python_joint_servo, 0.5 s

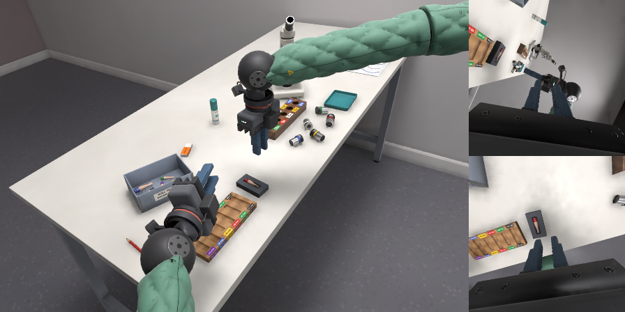R joints 106 21 -113 69 -71 79 -141, 971 -95 125, 1 0 -100, 6 -100 0, 18. L joints 58 43 -55 95 121 -23 51, 934 103 185, 49 -87 -2, 21 10 97, 22. Torso joints 546. Camera 497 421 641, 59 -53 -61, -71 -70 -8
right.servo_j([1.841, 0.372, -1.970, 1.201, -1.233, 1.379, -2.454])
right.gripper.move(0.018)
left.servo_j([1.019, 0.744, -0.953, 1.654, 2.116, -0.408, 0.896])
left.gripper.move(0.022)
torso.move(0.546)

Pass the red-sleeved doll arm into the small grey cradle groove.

right.servo_j([1.866, 0.407, -1.963, 1.249, -1.230, 1.399, -2.442])
left.servo_j([1.017, 0.743, -0.951, 1.653, 2.117, -0.409, 0.894])
